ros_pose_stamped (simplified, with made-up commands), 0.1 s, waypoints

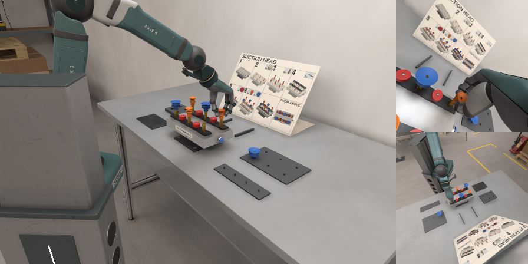R 314 -425 137, 0 0 -100, 48 -88 0, 15, tips 15 32 124, 24 62 125, 6 62 125. Base. Camera -639 -385 511, 90 4 -43, 4 -100 -1
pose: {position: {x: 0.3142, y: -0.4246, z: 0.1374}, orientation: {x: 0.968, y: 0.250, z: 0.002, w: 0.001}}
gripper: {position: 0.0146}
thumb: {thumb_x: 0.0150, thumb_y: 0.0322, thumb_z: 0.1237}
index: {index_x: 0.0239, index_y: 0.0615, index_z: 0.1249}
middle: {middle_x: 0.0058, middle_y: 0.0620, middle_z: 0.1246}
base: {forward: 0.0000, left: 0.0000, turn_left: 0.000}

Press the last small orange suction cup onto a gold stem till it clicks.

pose: {position: {x: 0.3141, y: -0.4246, z: 0.1382}, orientation: {x: 0.969, y: 0.247, z: 0.000, w: 0.000}}
gripper: {position: 0.0172}
thumb: {thumb_x: 0.0149, thumb_y: 0.0297, thumb_z: 0.1238}
index: {index_x: 0.0240, index_y: 0.0636, index_z: 0.1249}
middle: {middle_x: 0.0058, middle_y: 0.0640, middle_z: 0.1246}
